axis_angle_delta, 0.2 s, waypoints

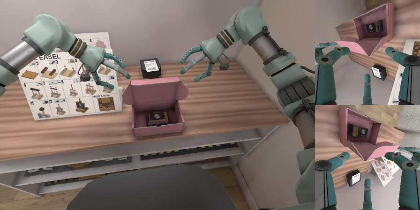R 586 -205 1043, 5 67 -74, 31 70 65, 95, tips 0 -56 147, 48 28 147, -48 28 147. L 588 70 1043, 3 -66 -75, -28 71 -64, 96, tips 0 56 146, 48 -28 147, -49 -28 147. Base. Head -8 49. Camera 105 -12 1404, 65 -9 -75, -14 -99 0

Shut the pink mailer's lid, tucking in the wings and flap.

right position: 1.5 1.5 -1.3; rotation: -0.12 0.99 -0.08 5.8; gripper: 9.5; thumb: 0.0 0.0 0.0; index: 0.0 0.0 0.0; middle: 0.0 0.0 0.0
left position: 1.4 -1.5 -1.4; rotation: 0.14 0.97 0.17 5.7; gripper: 9.6; thumb: 0.0 0.0 0.0; index: 0.0 0.0 0.0; middle: 0.0 0.0 0.0
base: 0.0 0.0 0.0
